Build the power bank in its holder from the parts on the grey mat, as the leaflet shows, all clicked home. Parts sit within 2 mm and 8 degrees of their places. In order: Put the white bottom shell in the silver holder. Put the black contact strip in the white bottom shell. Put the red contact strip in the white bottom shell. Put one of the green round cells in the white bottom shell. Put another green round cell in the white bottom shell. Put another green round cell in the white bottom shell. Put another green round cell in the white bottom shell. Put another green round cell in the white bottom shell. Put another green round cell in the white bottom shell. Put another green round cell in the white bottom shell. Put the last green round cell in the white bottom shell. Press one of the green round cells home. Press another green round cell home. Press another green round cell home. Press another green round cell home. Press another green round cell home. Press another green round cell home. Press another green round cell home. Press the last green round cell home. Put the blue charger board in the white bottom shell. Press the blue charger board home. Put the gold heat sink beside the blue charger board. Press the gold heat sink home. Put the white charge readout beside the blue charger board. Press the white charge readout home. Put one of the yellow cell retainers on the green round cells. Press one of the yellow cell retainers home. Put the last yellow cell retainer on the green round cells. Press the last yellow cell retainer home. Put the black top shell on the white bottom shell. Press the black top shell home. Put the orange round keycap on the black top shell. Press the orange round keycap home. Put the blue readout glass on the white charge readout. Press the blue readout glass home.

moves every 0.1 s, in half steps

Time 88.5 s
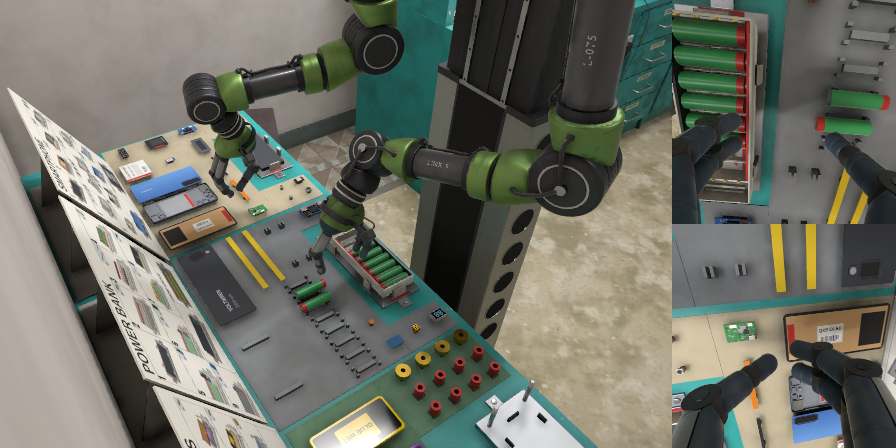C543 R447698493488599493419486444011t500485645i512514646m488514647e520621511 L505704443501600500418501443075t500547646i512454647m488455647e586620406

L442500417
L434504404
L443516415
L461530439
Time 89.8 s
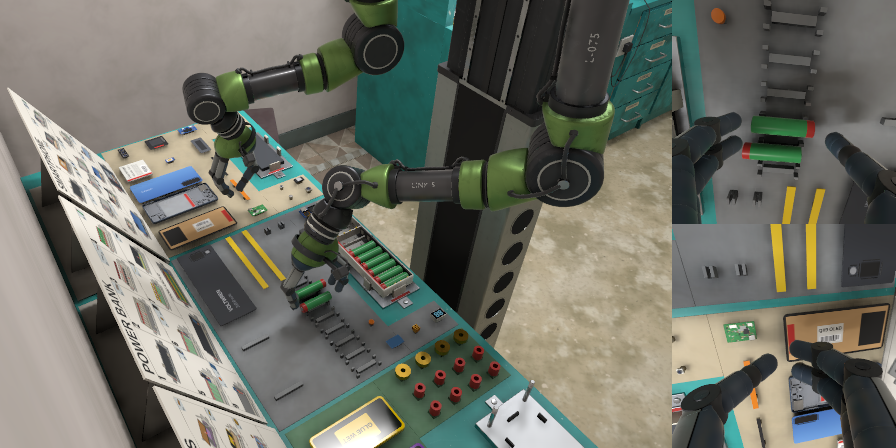C543 R447698493488599493419486444011t500485645i512514646m488514647e520621511 L494710427500600500418500443075t500547646i512454647m488455647e584621412

L502532501
L502524501
hold
hold
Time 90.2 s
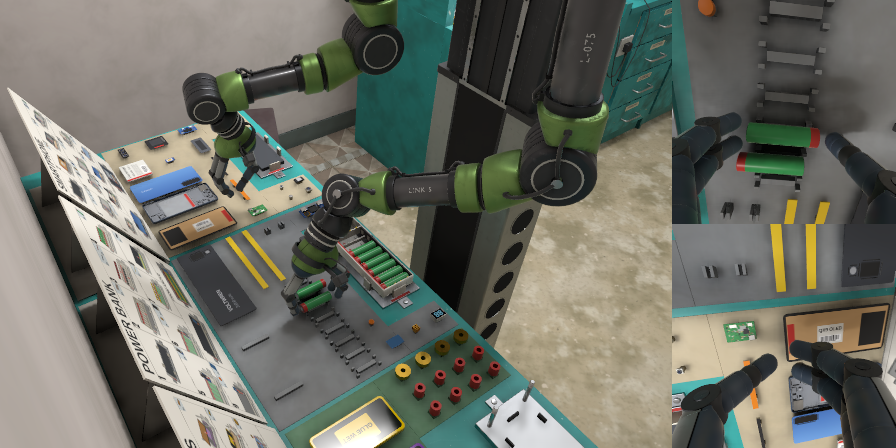C543 R447699493488599493419486444011t500485645i512514646m488514647e520621511 L494714427500600500417500444075t500547646i512454647m488455647e582621413

hold
hold
Lt500496500i500504500m500505500
hold
Lt500495500i500504500m500505500
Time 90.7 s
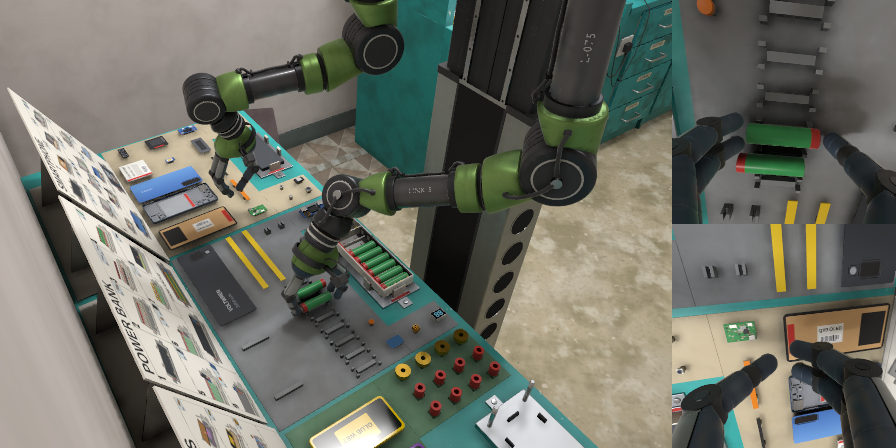C543 R447698493488599493419486444011t500485645i512514646m488514647e520621511 L494715427500600500417500444071t500545646i512456647m488457647e582621413

Lt500495500i500504500m500505500
Lt500495500i500505500m500505500
Lt500495500i500505500m500505500
Lt500500499i500505500m500500499
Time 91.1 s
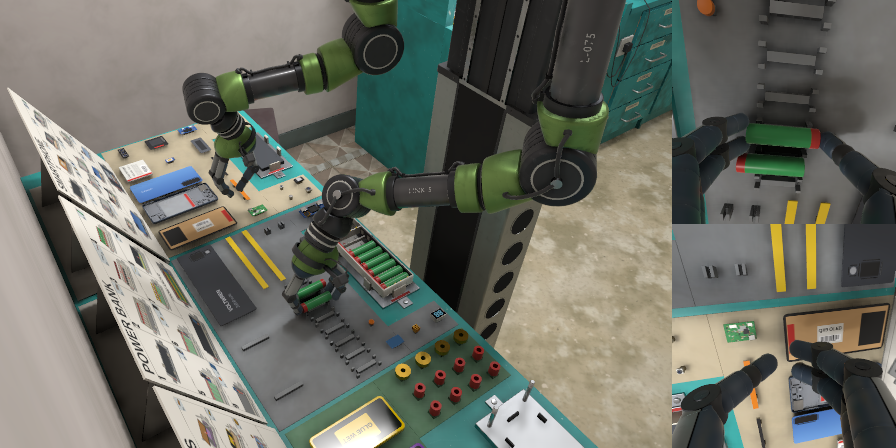C543 R447699493488599493419486444011t500485645i512514646m488514647e520621511 L494715427500600500418500443062t500540646i512460647m488461647e582621413

Lt500499500i500501500m500501500
Lt500495499i500503499m500504499
Lt500493499
L502490501
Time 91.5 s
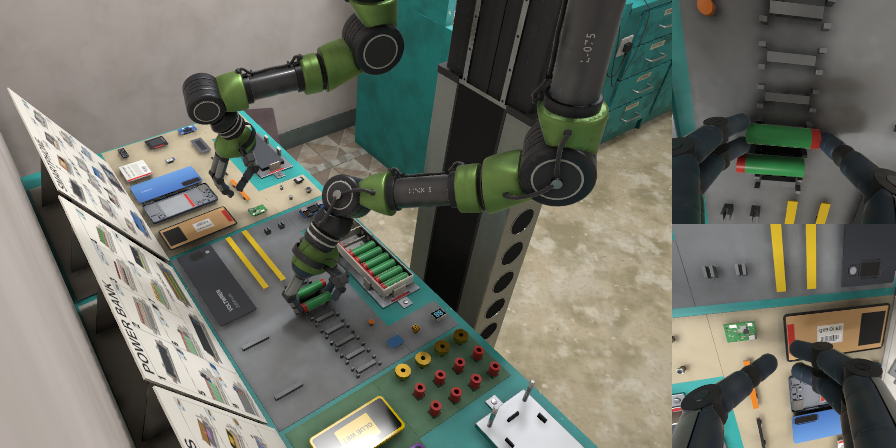C543 R447699493488599493419486444011t500485645i512514646m488514647e520621511 L494715427500600500418500443060t500539645i512461647m488462646e582621413

L502474501i500504500m500504500
L507454512t500495500m500505500
L518440531
L533444560
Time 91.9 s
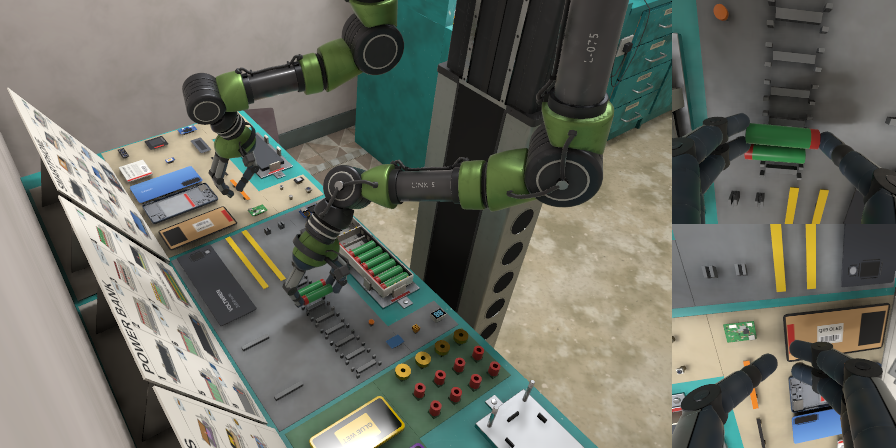C543 R447699493488599493419486444011t500485645i512514646m488514647e520621511 L495709428500600500418500443060t500539645i512461647m488462647e585621412

L549462590
L559482611
L566492622
L566496625
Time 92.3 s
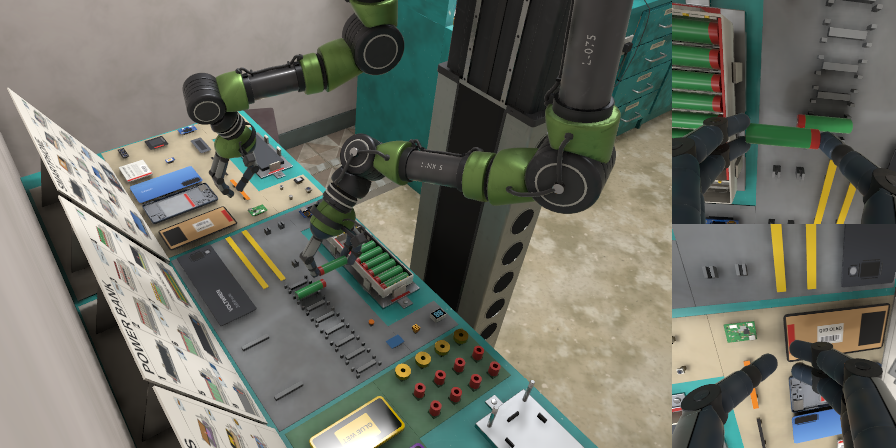C543 R447698493488599493419486444011t500485645i512514646m488514647e520621511 L503704444500600499418499443060t500539645i512461647m488462647e584621408

L568498626
L559502611
L547510586
L530516556
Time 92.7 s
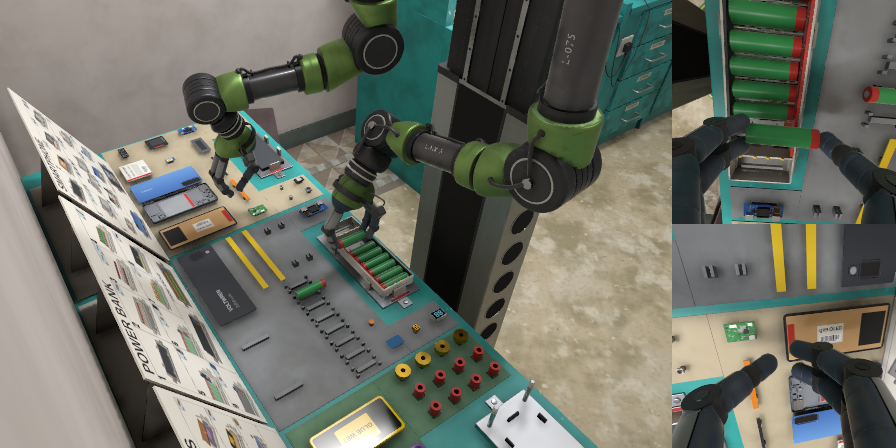C543 R447699493488599493419486444011t500485645i512514646m488514647e520621511 L512704462499600499417499444060t500539645i512461647m488462647e578621409

L517522528
L508520513
hold
hold
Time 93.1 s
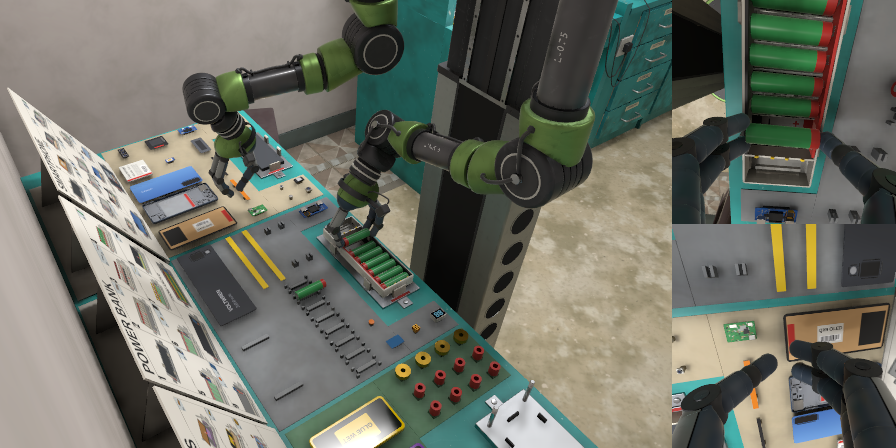C543 R447698493488599493419486444011t500485645i512514646m488514647e520621511 L514708466500600500418500443060t500539645i512461647m488462647e576622411

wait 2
Lt500497500i500502500m500502500
Lt500499500i500500501m500499500
Lt500501500i500498500m500498500
Lt500503500i500497500m500497500
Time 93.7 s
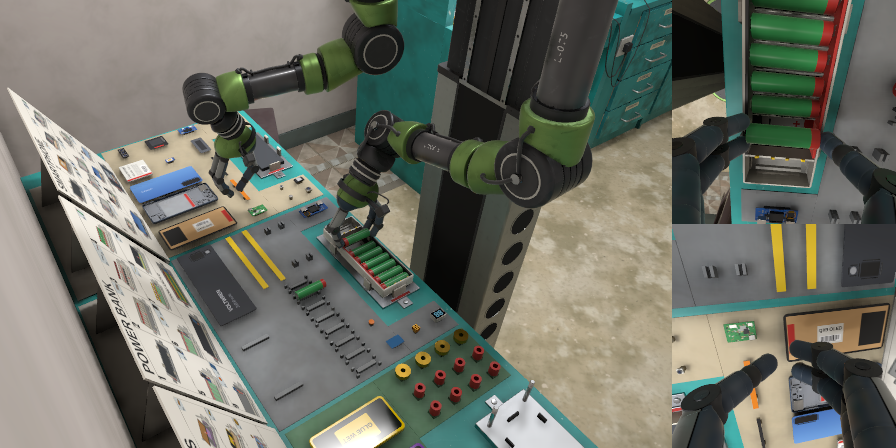C543 R447699493488599493419486444011t500485645i512514646m488514647e520621511 L514708466500600500417500444062t500540646i512461647m488461647e576622411

Lt500504500i500495500m500496500
Lt500507500i500492500m500494500
Lt500505500i500494500
Li500497500
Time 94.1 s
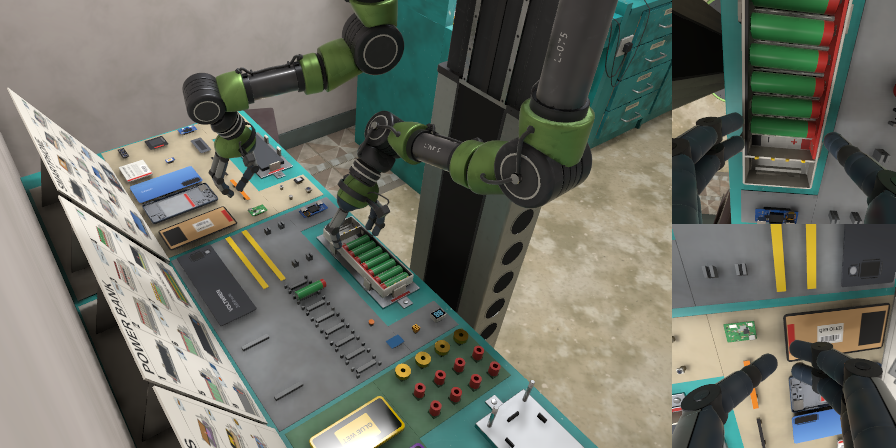C543 R447698493488599493419486444011t500485645i512514646m488514647e520621511 L514708466500600500417500444074t500546646i512455647m488456647e576622411

Lm500498500
hold
L499492497
L497478493
L482474474
